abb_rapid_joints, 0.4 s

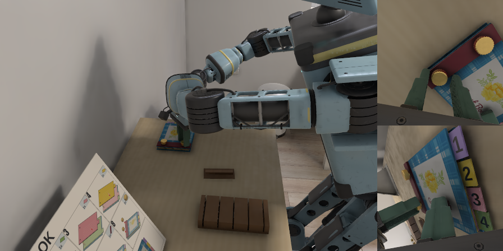R joints 84 51 -87 87 -47 40 8, 521 -164 828, 12 82 -57, -7 -56 -82, 0. L joints 104 0 -101 71 -96 77 113, 501 -52 838, 1 1 -100, 65 -76 0, 31. Torso joints 440. Base. Camera 270 978 1537, 17 -84 -52, -98 -19 -2
T_ROB_R: MoveAbsJ [83.7,50.7,-87.4,87.0,-47.5,39.9,8.2], vmax, fine, tool0;
T_ROB_R: g_MoveTo 0.0;
T_ROB_L: MoveAbsJ [103.8,0.0,-100.5,70.8,-95.6,77.4,112.6], vmax, fine, tool0;
T_ROB_L: g_MoveTo 31.2;
Set_torso [439.8];
Set_base [0.0,0.0,0.0];

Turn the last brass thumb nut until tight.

T_ROB_R: MoveAbsJ [83.7,50.5,-87.8,86.7,-47.8,39.8,8.4], vmax, fine, tool0;
T_ROB_L: MoveAbsJ [103.6,-0.1,-100.2,70.7,-95.8,77.8,122.8], vmax, fine, tool0;
Set_base [0.1,0.0,0.0];
